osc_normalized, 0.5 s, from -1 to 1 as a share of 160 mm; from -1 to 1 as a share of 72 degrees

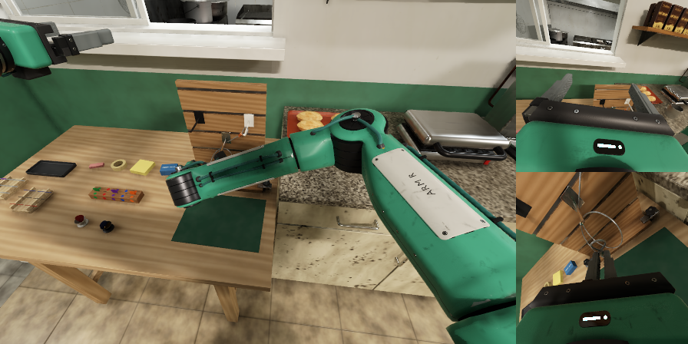R 640 124 195, 81 -12 -57, -42 -80 -42, 8. L 583 297 592, 94 -33 -7, -33 -94 -3, 110. Camera 138 0 677, 72 -3 -69, -4 -100 0

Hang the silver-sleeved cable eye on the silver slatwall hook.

[0.097, -0.069, 0.075, -0.308, 0.049, 0.212, 1.00, 0.000, 0.000, 0.000, 0.000, 0.000, 0.000, -1.00]
